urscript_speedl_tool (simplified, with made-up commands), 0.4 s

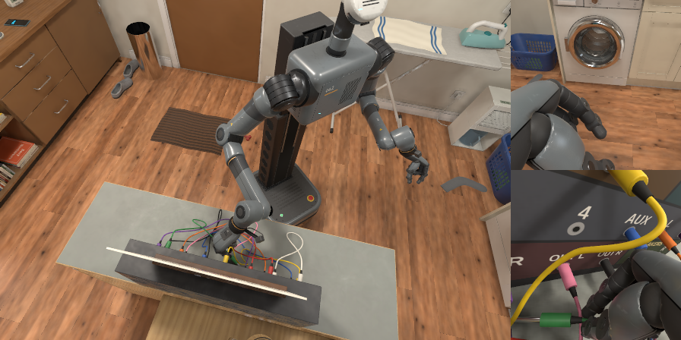R -56 1030 276, 6 99 -8, -89 2 -47, 0, tips 17 38 125, 24 54 126, 6 44 75, -13 40 66. L 727 989 579, -1 83 -56, -97 -14 -19, 12, tips 17 -27 123, 25 -66 125, 6 -44 75, -13 -40 67. Base. Camera 1076, 4 85 52, 100 -5 0

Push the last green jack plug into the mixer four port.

right: speedl(in_tool([0.000, 0.000, 0.000, 0.00, 0.00, 0.00]), a=5)
right: rq_move(255)
right: set_thumb([0.003, 0.020, -0.007])
right: set_index([-0.001, -0.020, -0.009])
right: set_middle([0.000, 0.000, -0.007])
right: set_ring([0.000, -0.001, -0.004])
left: speedl(in_tool([0.000, 0.000, 0.000, 0.00, 0.00, 0.00]), a=5)
left: rq_move(223)
left: set_thumb([0.000, 0.000, 0.000])
left: set_index([0.000, 0.000, 0.000])
left: set_middle([0.000, 0.000, 0.000])
left: set_ring([0.000, 0.000, 0.000])
set_base([0.000, 0.000, 0.000])
